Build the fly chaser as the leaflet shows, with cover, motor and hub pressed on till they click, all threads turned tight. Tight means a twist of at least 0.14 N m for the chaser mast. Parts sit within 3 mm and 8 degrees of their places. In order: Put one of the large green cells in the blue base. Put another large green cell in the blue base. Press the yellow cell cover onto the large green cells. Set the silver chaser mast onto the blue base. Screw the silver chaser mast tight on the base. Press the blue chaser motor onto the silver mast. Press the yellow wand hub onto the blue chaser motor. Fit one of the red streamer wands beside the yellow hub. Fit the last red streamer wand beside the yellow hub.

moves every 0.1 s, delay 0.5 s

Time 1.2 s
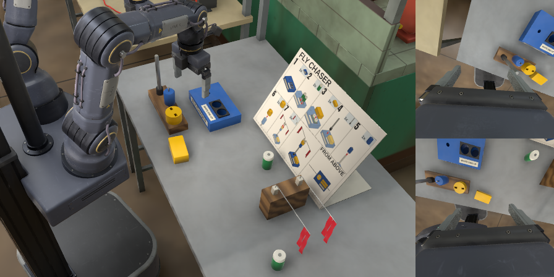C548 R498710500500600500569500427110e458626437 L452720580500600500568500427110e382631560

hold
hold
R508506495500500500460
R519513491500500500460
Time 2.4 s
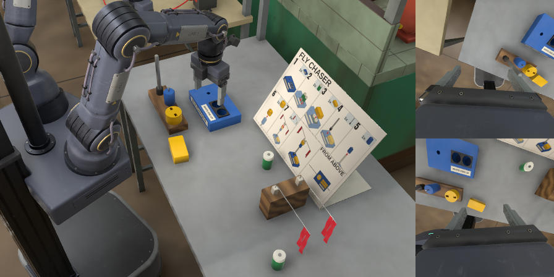C548 R515721494499600500569500428072e466628443 L452720580500600500569500427110e382631561

R541529483
R539529484
R536530485
R531530487
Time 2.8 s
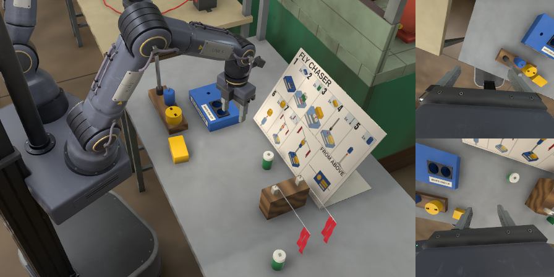C548 R533734486499600499569500428058e478633450 L452720580500600500569500427110e382631561

R521526491
R512519495
R505510498
hold
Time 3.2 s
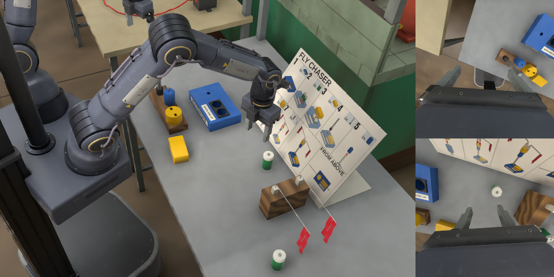C548 R551748479499600500569500428058e492644454 L452720580500600500569500427110e382631560

R498499500
hold
R499499500
hold
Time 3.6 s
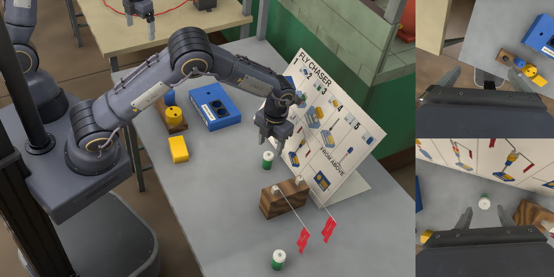C548 R557757476499600500569500428058e499651455 L452720580500600500569500427110e382631560

hold
hold
hold
hold
hold
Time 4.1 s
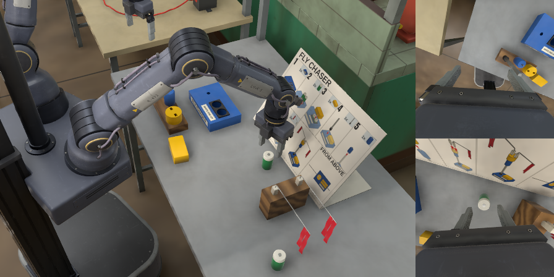C548 R557757476500600500569500428058e499651455 L452720580500600500569500427110e382631560

hold
R498498500
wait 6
R498509500
R498519501501500499500
R499524500
R500520500
R499512500
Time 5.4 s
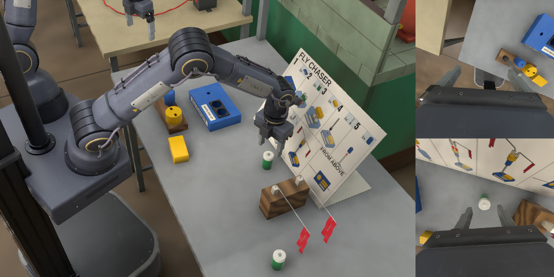C548 R557757476500600500569500428058e498650455 L452720580500600500569500427110e382631560

R499502500
hold
R499499500500500500460
R499499500500500500460
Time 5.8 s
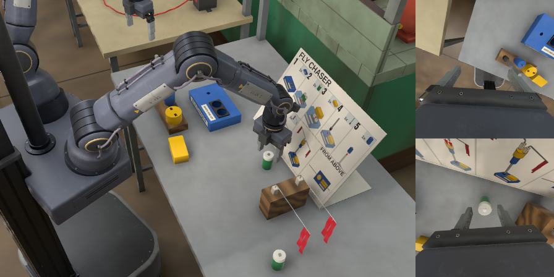C548 R557766476500600501569500428058e502655456 L452720580500600500569500427110e382631560

R499499500500500500460
hold
R499499500500500500460
R499499500500500500490
R499499500500500500490
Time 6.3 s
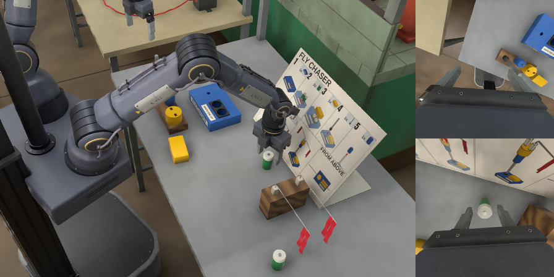C548 R557767476500600501569500428057e502655456 L452720580500600500569500427110e382631560

R499499500500500499490
hold
hold
hold
hold
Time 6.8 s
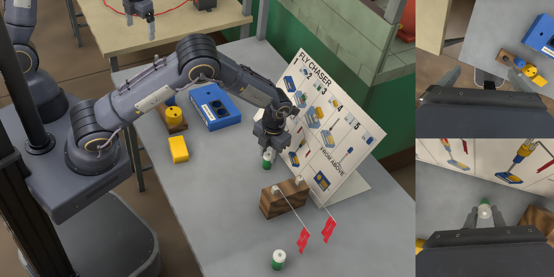C548 R557767476500600501569500428033e502655456 L452720580500600500569500427110e382631560

R497489502500500500500
R495480505
R490477513500499500500
R485479522500498500500
R480481530500498500500
R476484534500497500500
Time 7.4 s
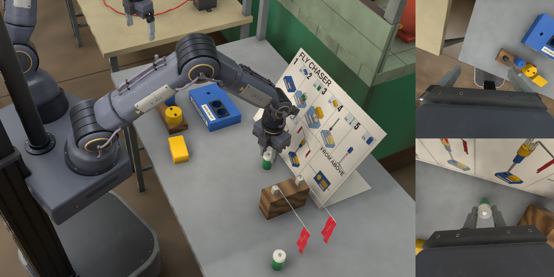C548 R557766477501600501569500428033e501654456 L452720580500600500569500427110e382631560

R474485539500497500500
R472486541500497500500
R472488541500497500500
R472489542500496500500
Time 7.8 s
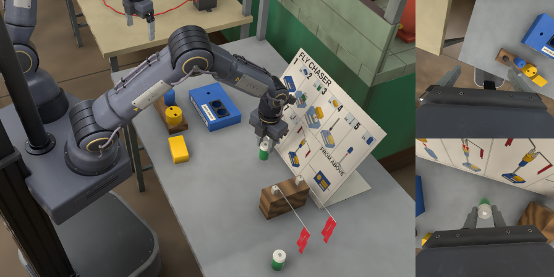C548 R553757484501600501571500429033e496648458 L452720580500600500569500427110e382631560

R473490541500496500500
R472491542500497501500
R472492542500497501500
R472493541501496500500
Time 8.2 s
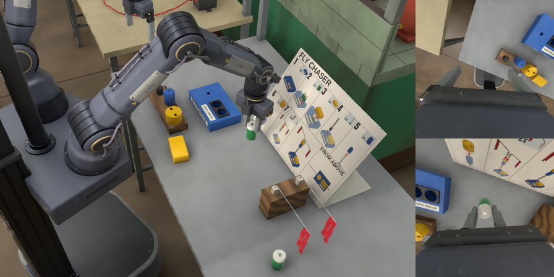C548 R541752501501600500574500432033e491644465 L452720580500600500569500427110e382631560

R473496540501496500500
R476500535500497500500
R483505525
R489508516
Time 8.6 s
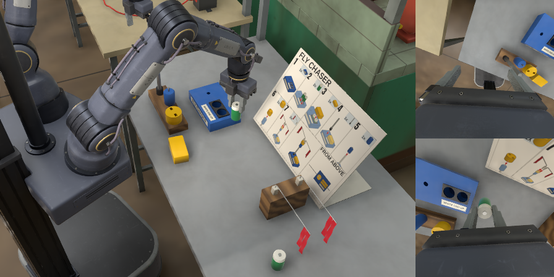C548 R530748519500600500577500436033e487643473 L452720580500600500569500427110e382631560

R495506507501499500500
hold
R499499499
R499499499
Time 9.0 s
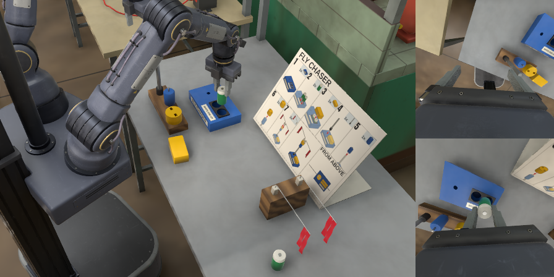C548 R519748535500600500580500440033e484644482 L452720580500600500569500427110e382631560

hold
hold
hold
R500499499
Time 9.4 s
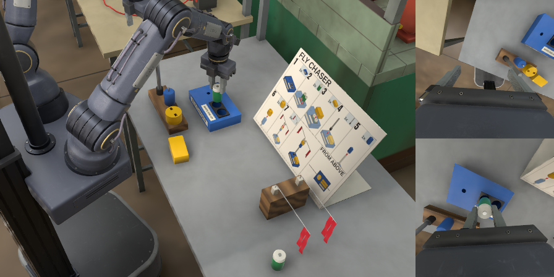C548 R518750538500600501581500441033e484645483 L452720580500600500569500427110e382631560

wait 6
R498504499499500500500
R498509499
R498511499
R499511499
R499511499
R500510500
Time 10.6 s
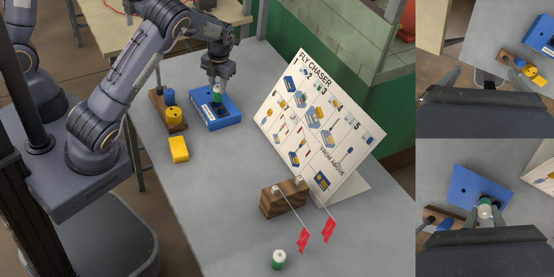C548 R518750538500600501581500441033e484645484 L452720580500600500569500427110e382631560

R500506499
hold
hold
hold
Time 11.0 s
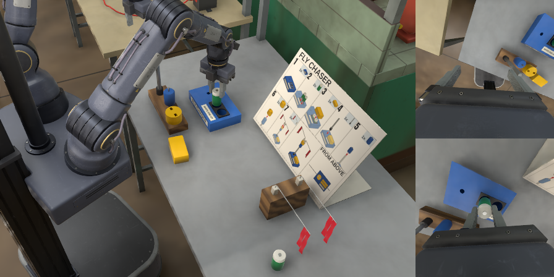C548 R517755538500600500581500441033e486647486 L452720580500600500569500427110e382631560

R499506500
R499514499
R500518499
R500515499
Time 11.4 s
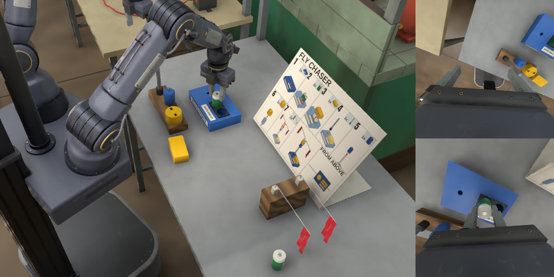C548 R518758538500600500581500441033e486648487 L452720580500600500569500427110e382631560

R499509499
R499502499
hold
hold
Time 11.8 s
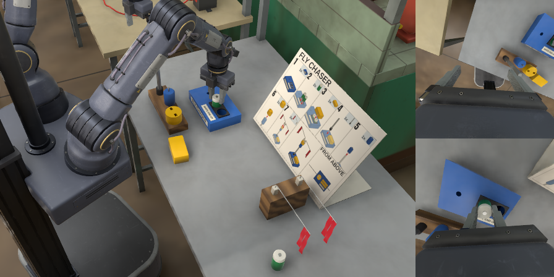C548 R518763538500600500581500441033e488651489 L452720580500600500569500427110e382631560

R499501499500500500514
hold
hold
hold
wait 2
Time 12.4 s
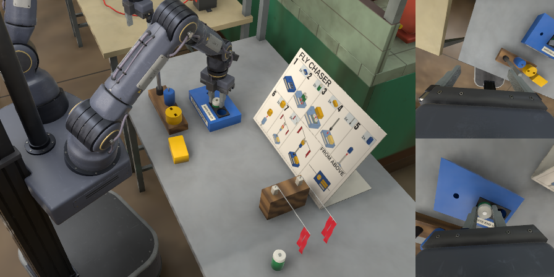C548 R518765538500600500581500441033e488652489 L452720580500600500569500427110e382631560

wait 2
R500487498
R499477493500501500512
R498476482500502500500
R498481469500503500500
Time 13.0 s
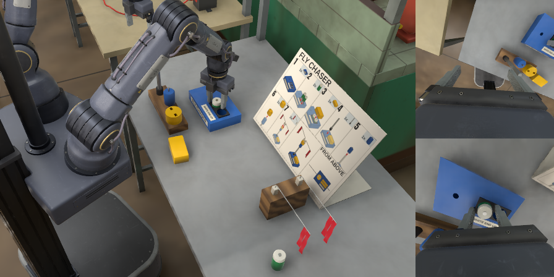C548 R517766538500600500581500441047e488652489 L452720580500600500569500427110e382631560

R498486457500504500500
R498490450500505500500
R497493446499506500500
R497496443499506500500
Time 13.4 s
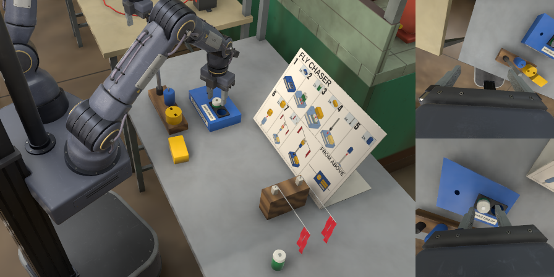C548 R517759534500600500580500440047e486647485 L452720580500600500569500427110e382631560

R498497444500505500500
R499497444500505500500
R501498445500505500500
R503498444500506500500
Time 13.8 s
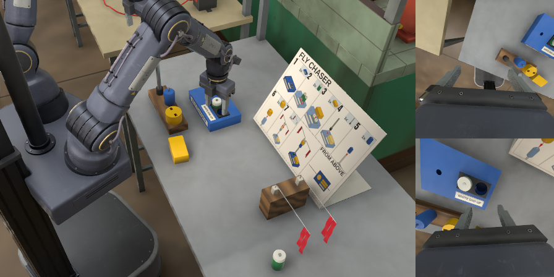C548 R516754514500600500575500434059e483639470 L452720580500600500569500427110e382631560

R505498444499506500500
R507498445499506500500
R509498445500505500500
R512497445500505500500
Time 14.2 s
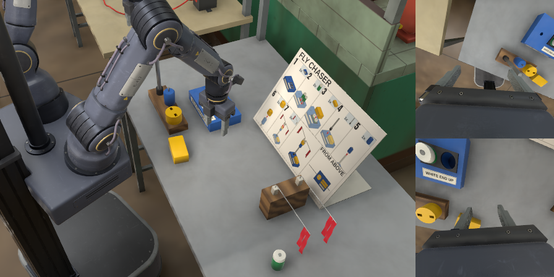C548 R516753489500600500570500428059e479634456 L452720580500600500569500427110e382631561

R515497445499506500500
R516498447499506500500
R519497448500505500500
R521497449500505500500
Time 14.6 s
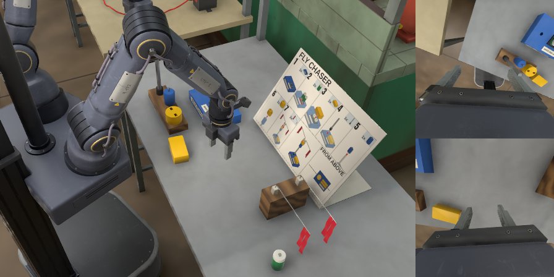C548 R519753465500600500563500423059e476632444 L452720580500600500569500427110e382631561

R524498449500505499500
R526498450499505499500
R527497452499505500500
R527498452500505500500
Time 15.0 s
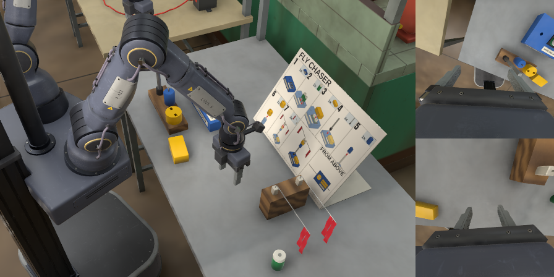C548 R527752442500600500557500418059e476633438 L452720580500600500569500427110e382631561

R528499450500506499500
R527500452500505499500
R526503454500505500500
R523506459499505500500
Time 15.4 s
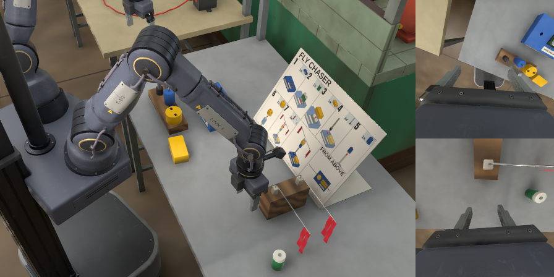C548 R538751420500600500550500414059e483638434 L452720580500600500569500427110e382631561

R517510470499503499500
R510512480500502499500
R504508491
hold
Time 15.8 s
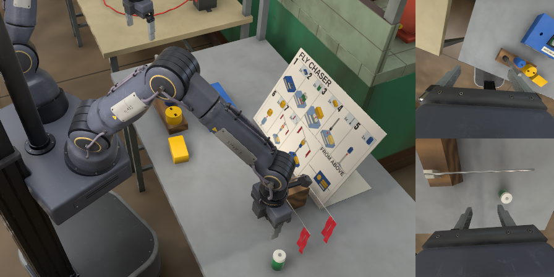C548 R550752399500600501543501410059e492649428 L452720580500600500569500427110e382631561

R499499500
hold
R499499500
hold
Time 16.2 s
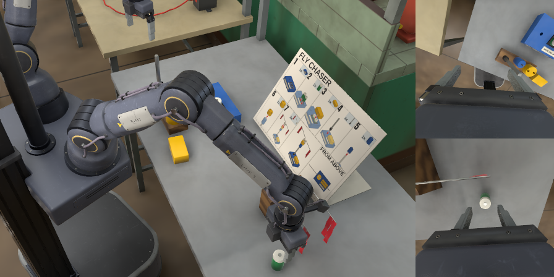C548 R555756390500600501540501408059e497657424 L452720580500600500569500427110e382631561

hold
hold
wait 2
R498498501
hold
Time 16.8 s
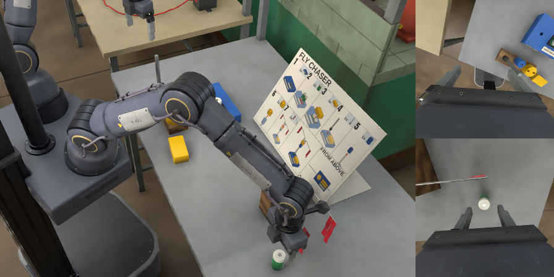C548 R556756390500600500540500408059e498657424 L452720580500600500569500427110e382631561

hold
R499499500
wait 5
R499506500499500500500
R499513500
R499517501
R499517500
R499516500
R499513500
